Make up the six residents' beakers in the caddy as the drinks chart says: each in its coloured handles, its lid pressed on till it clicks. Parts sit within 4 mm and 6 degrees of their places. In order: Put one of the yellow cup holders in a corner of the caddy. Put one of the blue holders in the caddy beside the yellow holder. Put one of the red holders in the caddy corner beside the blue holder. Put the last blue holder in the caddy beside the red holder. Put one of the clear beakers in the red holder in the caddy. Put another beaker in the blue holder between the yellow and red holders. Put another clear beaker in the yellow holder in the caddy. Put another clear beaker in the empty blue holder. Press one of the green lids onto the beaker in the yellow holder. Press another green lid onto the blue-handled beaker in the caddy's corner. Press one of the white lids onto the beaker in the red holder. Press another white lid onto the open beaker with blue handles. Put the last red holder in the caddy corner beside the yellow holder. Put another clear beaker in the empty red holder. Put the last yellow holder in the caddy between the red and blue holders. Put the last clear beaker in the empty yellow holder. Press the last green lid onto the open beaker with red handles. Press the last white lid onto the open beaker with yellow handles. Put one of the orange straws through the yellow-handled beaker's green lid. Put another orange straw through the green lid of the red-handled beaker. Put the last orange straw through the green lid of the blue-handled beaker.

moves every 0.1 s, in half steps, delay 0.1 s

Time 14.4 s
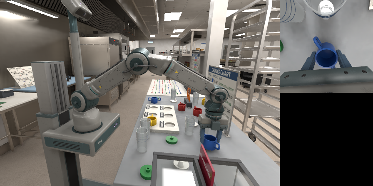C515 R579596393500600500599500485057e498505402

R497404501500506500500
R496398505500508500500
R484416526500508500500
R464448555499508502500
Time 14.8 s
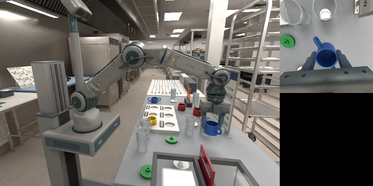C515 R579576393501600500598499481057e494498405

R448476579499510502500
R444490586502510501500
R441498587502510501500
R441498587499510502500
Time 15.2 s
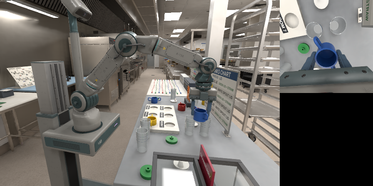C515 R567569410501600500596500473057e482483414

R441498587499512502500
R441500587502512501500
R442504586502510501500
R444508586500510500500
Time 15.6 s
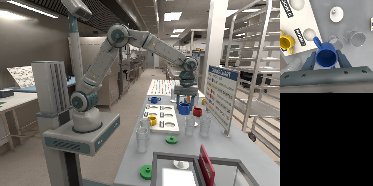C515 R554569429501600500593500464057e473476423

R446516587500510500500
R445524584499510502500
R443530582499510502500
R445532584500510500500
